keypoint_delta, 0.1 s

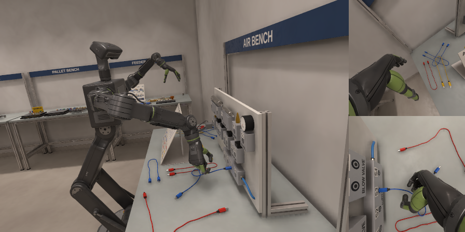R 112 465 836, 56 77 32, -35 56 -75, 14, tips 18 27 107, 17 68 108, 6 44 74, -10 40 66, -21 39 59. L -36 142 1676, -1 100 -1, -100 -1 -2, 96, tips 15 12 123, 21 -106 124, 4 -106 125, -13 -107 122, -28 -104 102. Base. Camera 554, -3 25 97, 99 11 0

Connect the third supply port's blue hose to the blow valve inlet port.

R483494518507510472488513473t500500500m500500500r500500500l500500500 L501500500500501500500501500 B500500500
